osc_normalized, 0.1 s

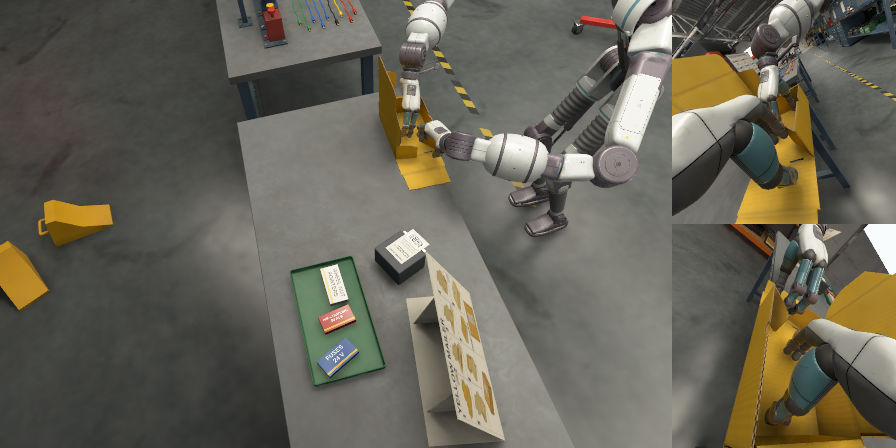R 751 -35 822, 12 -3 -99, 32 95 1, 102, tips 20 -4 153, 30 120 154, 6 117 154. L 722 139 853, 8 -34 -94, -22 91 -34, 56, tips 22 -20 153, 30 -97 155, 6 -96 154. Base. Camera 1248 1320 2149, -7 -58 -81, -97 22 -8

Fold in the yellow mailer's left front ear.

[0.000, 0.000, 0.000, 0.000, 0.000, 0.000, -0.45, 0.000, 0.000, 0.000, 0.000, 0.000, 0.000, 0.000, 0.000, 0.000, -0.020, 0.093, -0.006, 0.000, 0.000, 0.089, 0.06, 0.000, 0.000, 0.000, 0.000, 0.000, 0.000, 0.000, 0.000, 0.000, 0.000, 0.000, 0.000]
